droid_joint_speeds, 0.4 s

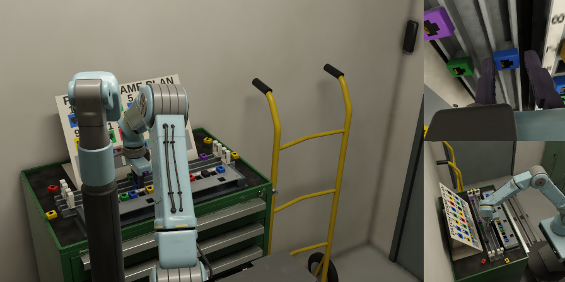R joints 23 36 15 93 -27 62 69, 591 -122 45, 0 0 -100, -100 0 0, 33. Torso joints 543. Base. Camera -705 373 886, 77 -45 -46, -50 -87 1

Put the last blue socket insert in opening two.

[0.00, 0.00, -0.01, 0.01, 0.01, -0.02, 0.02, 1.00, 0.000, 0.000, 0.000, 0.000]
